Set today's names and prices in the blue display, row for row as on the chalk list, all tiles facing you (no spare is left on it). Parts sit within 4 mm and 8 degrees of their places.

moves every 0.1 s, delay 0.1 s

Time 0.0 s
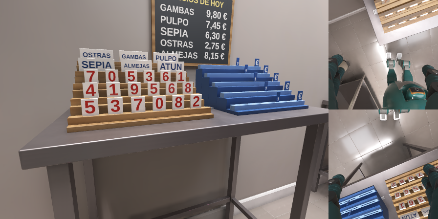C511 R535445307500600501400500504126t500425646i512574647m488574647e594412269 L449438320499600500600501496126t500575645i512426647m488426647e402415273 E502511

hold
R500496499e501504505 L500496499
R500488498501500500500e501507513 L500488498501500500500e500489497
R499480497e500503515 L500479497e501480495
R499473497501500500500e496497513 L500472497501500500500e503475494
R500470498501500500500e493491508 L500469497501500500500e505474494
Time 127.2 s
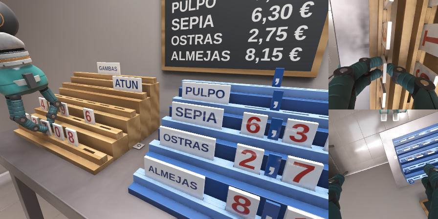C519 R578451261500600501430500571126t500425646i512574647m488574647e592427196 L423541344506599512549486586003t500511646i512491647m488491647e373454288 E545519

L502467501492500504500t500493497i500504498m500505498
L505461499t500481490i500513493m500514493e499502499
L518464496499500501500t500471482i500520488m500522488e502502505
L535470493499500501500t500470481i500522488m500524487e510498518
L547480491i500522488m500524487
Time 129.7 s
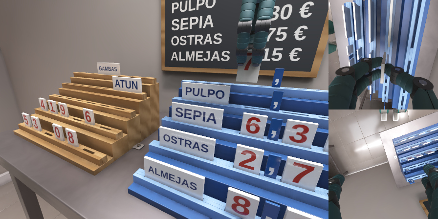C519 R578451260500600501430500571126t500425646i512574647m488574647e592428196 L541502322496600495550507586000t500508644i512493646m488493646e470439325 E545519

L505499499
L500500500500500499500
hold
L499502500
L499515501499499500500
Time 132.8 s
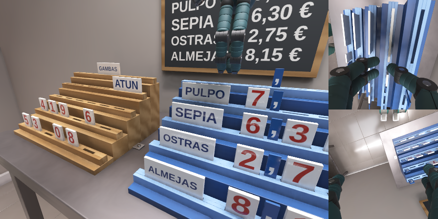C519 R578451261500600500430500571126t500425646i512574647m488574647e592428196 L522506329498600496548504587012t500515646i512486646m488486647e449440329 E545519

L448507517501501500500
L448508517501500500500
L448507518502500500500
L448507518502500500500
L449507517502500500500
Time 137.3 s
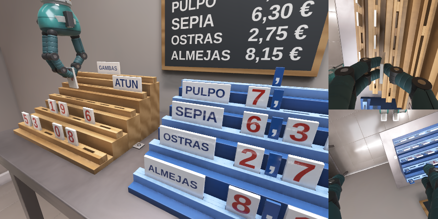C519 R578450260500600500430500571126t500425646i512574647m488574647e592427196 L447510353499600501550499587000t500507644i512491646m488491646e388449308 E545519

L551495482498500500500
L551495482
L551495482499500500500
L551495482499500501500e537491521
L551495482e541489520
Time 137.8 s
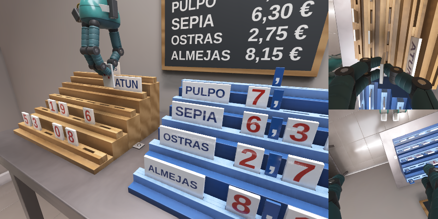C519 R578451261500600500430500571126t500425646i512574647m488574647e592427196 L475507343498600499550502587000t500507644i512491646m488491646e405445321 E545519

L551494482499500500500e542489517
L550496481
L550495482499500500500
L550496482
L551494482499500500500
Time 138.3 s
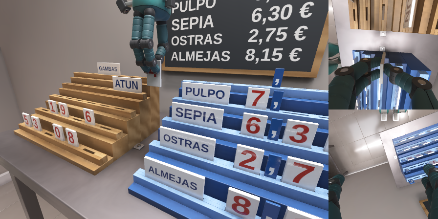C519 R578451261500600500430500571126t500425646i512574647m488574647e592428196 L500505334497600498550503587000t500507644i512491646m488491646e430441329 E545519

L551494481e550493503
L551495482499500500500e551493499
L551495482499500500500
L551494482499500500500
L550496482499500500500
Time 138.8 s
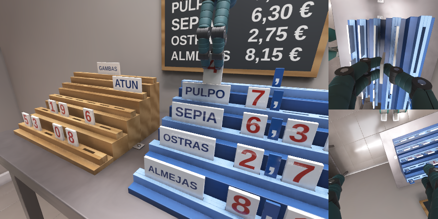C519 R578451261500600501430500571126t500425646i512574647m488574647e592428196 L531502323496600496549506587000t500507644i512491646m488491646e459439328 E545519

L551497481499500500500
L549498482
L541500485
L530501489
L516501495t500473483i500524487
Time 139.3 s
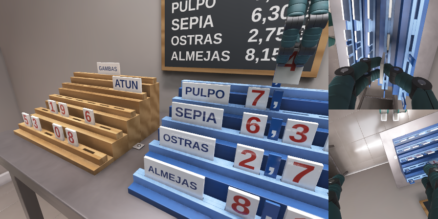C519 R578451261500600500430500571126t500425646i512574647m488574647e592428196 L555502314495600495549507587000t500507644i512491646m488491646e482441320 E545519

hold
L500500500
hold
L500503500
L500515501498501500500
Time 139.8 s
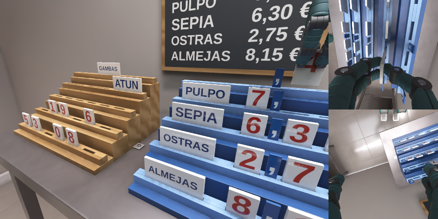C519 R578451261500600501430500571126t500425646i512574647m488574647e592428196 L556502314496600495549506587000t500507644i512491646m488491646e484442319 E545519

L499527502
L499527502498500500500
L500520501
L500514500
L500511499
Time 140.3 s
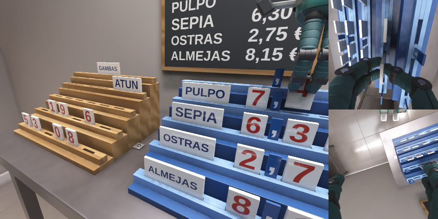C519 R578451261500600501430500571126t500425646i512574647m488574647e592428196 L556514314496600492550509586000t500507644i512491646m488491646e484448322 E545519

L500511500
L500511500
L500506500
hold
hold
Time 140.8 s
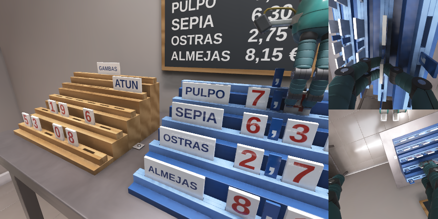C519 R578451261500600500430500571126t500425646i512574647m488574647e592428196 L556518314496600492550509586000t500507644i512491646m488491646e484449322 E545519

L500501500t500486493i500513494m500513494
Lt500499500i500501500m500501500
L500501500t500501500i500499500m500499500
Lt500502500i500497500m500497500
Lt500503499i500496499m500496499
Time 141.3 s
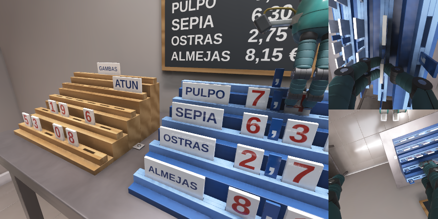C519 R578451261500600501430500571126t500425646i512574647m488574647e592428196 L556518314496600492550509586002t500509645i512490647m488490647e484450322 E545519

Li500497500m500497500
Lt500503500
L500498500t500503500
L500487500t500503501m500499500e500490497
L498474501t500503501i500499500m500499500
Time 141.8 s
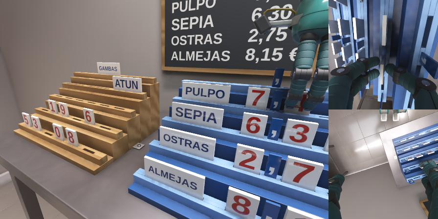C519 R578451261500600500430500571126t500425646i512574647m488574647e592428196 L556516314496600492550509586010t500513645i512486646m488486646e484448322 E545519

L488469503501500500500
L476473506
L463485510501500499500
L454499513502500499500
L449507514
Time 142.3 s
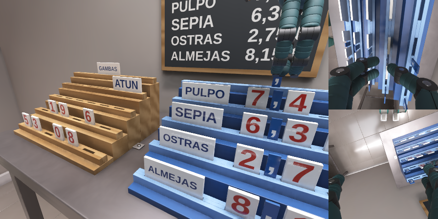C519 R578451261500600501430500571126t500425646i512574647m488574647e592428196 L544505318497600494550506586012t500515645i512486646m488486646e468441326 E545519

L449509514501500500500
L450509514501500500500
L450508514501500500500
L449509514501500500500
L450509513502500499500e449500496
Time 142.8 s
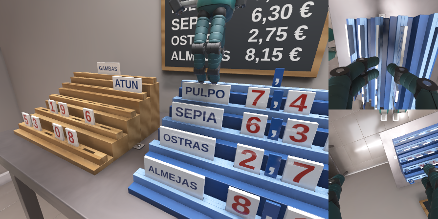C519 R578451261500600501430500571126t500425646i512574647m488574647e592428196 L516510326498600497550504587012t500515645i512486646m488486646e440442330 E545519

L450509513
L450508514501500500500
L450508514501500500500
L450508514501500500500
L450509514502500500500
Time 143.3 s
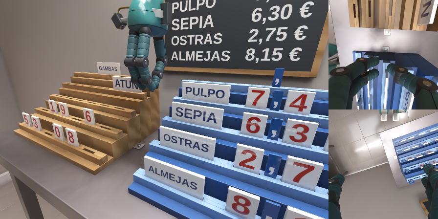C519 R578451261500600501430500571126t500425646i512574647m488574647e592428196 L485515334500600500550500587012t500515645i512486646m488486646e412445324 E545519

L450509514
L450508514501500500500
L450508514501500499500
L450509514502500499500
L450509513502500500500
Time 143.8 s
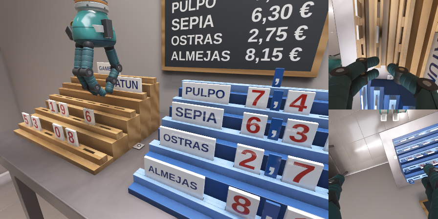C519 R578451261500600501430500571126t500425646i512574647m488574647e592428196 L460519341501600502550498587012t500515645i512486646m488486646e390449310 E545519

L450508513502500500500e473507471
L450508514e475508471
L450509514501500499500e479507472
L449509514502500500500e482504474
L450508514502500500500e485503476
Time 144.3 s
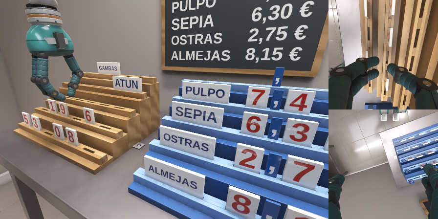C519 R578451261500600500430500571126t500425646i512574647m488574647e592427196 L433523348502600504550495586012t500515645i512486646m488486646e377452294 E545519

L450508514502500500500e488503479
L450509514e491504482
L452508514502500499500e492504485
L459507511e495503491
L470504509
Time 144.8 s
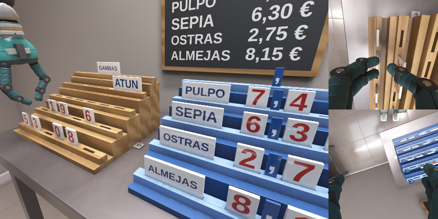C519 R578451260500600501430500571126t500425646i512574647m488574647e592427196 L406528356504600507550492586012t500515645i512486646m488486646e372454285 E545519

L484503505
hold
L500500500
hold
L500502500
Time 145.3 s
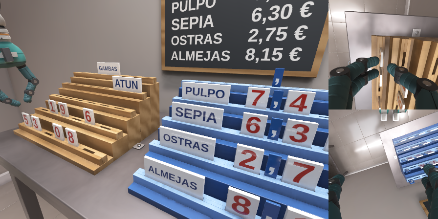C519 R578451261500600500430500571126t500425646i512574647m488574647e592428196 L400529357503600508550492586012t500515645i512486646m488486646e372454285 E545519

L501515500
L501528499
L500529499500499500500e503503507
L500522500t500496500i500504500m500504500e502504506
L500513501t500495500
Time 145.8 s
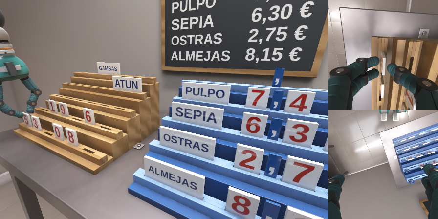C519 R578451261500600500430500571126t500425646i512574647m488574647e592428196 L400539357503600507549492587012t500515645i512486646m488486646e373454288 E545519

L500505500i500505500m500504500
Lt500495500i500505500m500505500
L500499500t500495500i500505500m500505500
L500490500497500502500t500501500i500501500m500502500
L500478500495500503500t500489494i500508496m500508496
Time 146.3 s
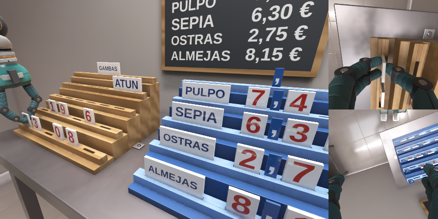C519 R578451261500600501430500571126t500425646i512574647m488574647e592427196 L400541357503600507549492587002t500510646i512491647m488491647e373454289 E545519

L501467500t500478487i500517491m500517491
L504461499t500469480i500523487m500523487e497499493
L519465494t500471481e498500496
L536472489499500501500i500523488e502498503
L547482486t500472482e506497511
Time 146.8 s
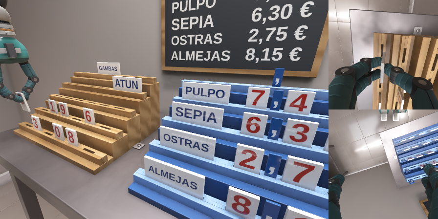C519 R578451260500600501430500571126t500425646i512574647m488574647e592428196 L406524355501600504549496587000t500507644i512492646m488492646e373453288 E545519

L552490485e509497516
L553492485498500500500e511497519
L552493485e514496523
L552493485e517496525
L553492485499500500500e519495527
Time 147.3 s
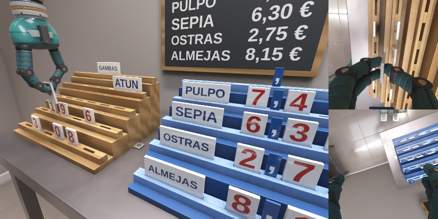C519 R578451260500600501430500571126t500425646i512574647m488574647e592427196 L437517346499600502549499587000t500507644i512492646m488492646e380451298 E545519

L553493484
L553492484499500500500
L552493484498500500500
L552493485
L552493485499500500500
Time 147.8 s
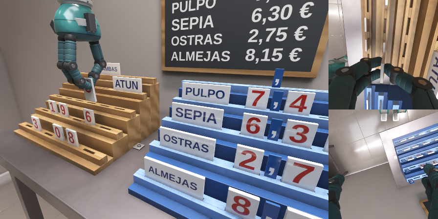C519 R578451261500600500430500571126t500425646i512574647m488574647e592428196 L463514339498600500549501587000t500507644i512492646m488492646e396448315 E545519

L553492485
L553492485499500500500
L552492485e548491520
L553493484499500500500
L553492484499500500500
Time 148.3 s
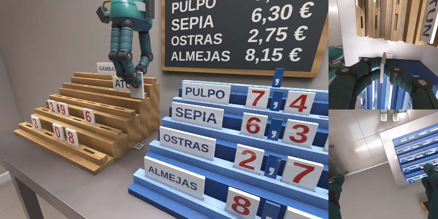C519 R578451261500600500430500571126t500425646i512574647m488574647e592428196 L492510330498600498549503587000t500507644i512492646m488492646e422443327 E545519

L552492485
L552493485499500500500
L552493485e553494501
L553492484499501500500e553494497
L552492484e552496494
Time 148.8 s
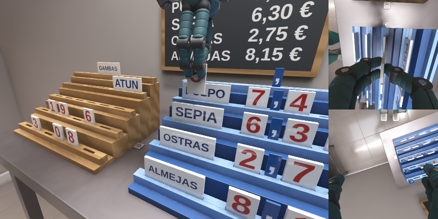C519 R578451260500600500430500571126t500425646i512574647m488574647e592427196 L521506322497600497549504587000t500507644i512492646m488492646e451440329 E545519

L552494484499500500500e552499491
L553492485
L553492485499500500500t500473483i500524487m500523487
L552494485
L551496485
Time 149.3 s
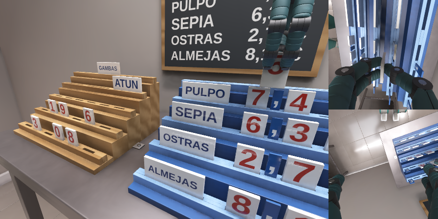C519 R578451261500600500430500571126t500425646i512574647m488574647e592427196 L550502313496600495550507587000t500507644i512492646m488492646e481441321 E545519

L542498488
L531500491500500499500
L516500495
L505501499
L500500501
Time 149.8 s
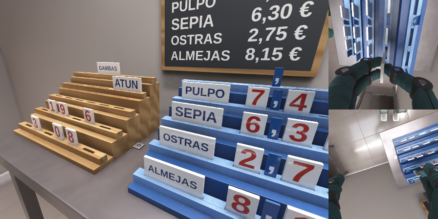C519 R578451261500600500430500571126t500425646i512574647m488574647e592427196 L566501308496600495550507586000t500507644i512492646m488492646e494443313 E545519

hold
hold
hold
L500514501499500500500
L500527502499500501500
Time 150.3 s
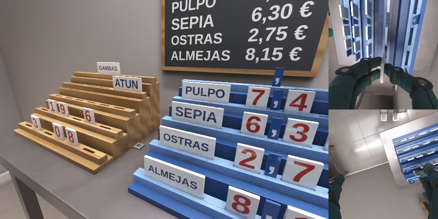C519 R578451260500600501430500571126t500425646i512574647m488574647e592427196 L566505308496600494550507586000t500507644i512492646m488492646e494444314 E545519

L500528502499500501500
L501520500
L500514499
L500512500
L500511500
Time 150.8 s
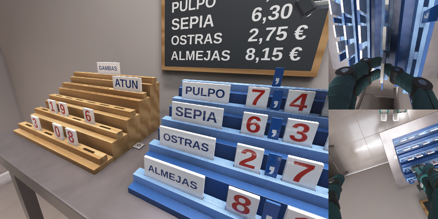C519 R578451260500600501430500571126t500425646i512574647m488574647e592427196 L567514309496600493550508586000t500507644i512492646m488492646e495450315 E545519

L500510500
L500506500
hold
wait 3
Lt500486493i500513494m500512494
L500501500t500499500i500501500m500501500
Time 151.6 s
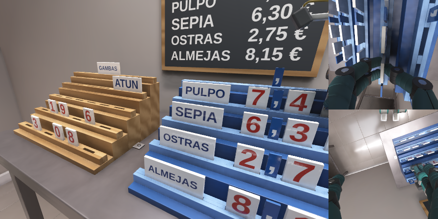C519 R578451261500600501430500571126t500425646i512574647m488574647e592427196 L566517308496600493550508586000t500508644i512492646m488492646e495451315 E545519

Lt500501500i500499500m500499500
Lt500502500i500497500m500497500
Lt500503499i500496499m500497499
hold
Lt500502500i500498500m500498500
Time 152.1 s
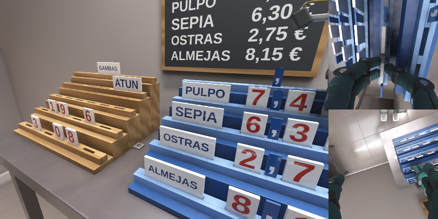C519 R578451261500600500430500571126t500425646i512574647m488574647e592427196 L566517308496600493550508586005t500511644i512488646m488489646e495451316 E545519

L500498500t500502501i500498501m500498501
L500486500t500503501m500498501
L498474501
L491467506501500500500
L481468513m500499500
